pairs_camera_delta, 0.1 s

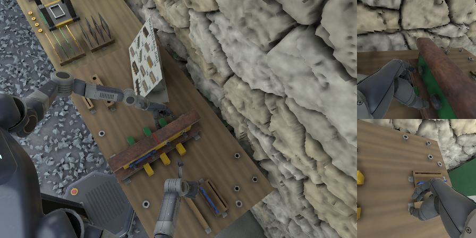R 32 323 1181, -30 26 92, 95 14 28, 21, tips 15 29 125, 23 64 126, 6 65 125, -10 40 66, -22 39 59. L -67 16 1294, 34 84 43, -83 48 -27, 58, tips 15 3 125, 15 -96 126, 6 -43 74, -10 -40 66, -21 -39 59. Base. Camera 1286, 7 -40 -91

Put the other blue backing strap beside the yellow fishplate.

R: position x=+41 y=+22 z=-2 rotation rx=+0.2 ry=+0.4 rz=-12.7 grip=-1 thumb thumb_x=+0 thumb_y=+0 thumb_z=+0 index index_x=+0 index_y=+0 index_z=-1 middle middle_x=+0 middle_y=+0 middle_z=+0 ring ring_x=+0 ring_y=+0 ring_z=-1 little little_x=+0 little_y=+0 little_z=+0 | L: position x=+1 y=-1 z=+2 rotation rx=+0.1 ry=+0.0 rz=-0.3 grip=+1 thumb thumb_x=+0 thumb_y=+0 thumb_z=+0 index index_x=+0 index_y=+0 index_z=+0 middle middle_x=+0 middle_y=+0 middle_z=+0 ring ring_x=+0 ring_y=+0 ring_z=-1 little little_x=-1 little_y=+0 little_z=-1 | base forward=+0 left=+0 turn_left=+0.0
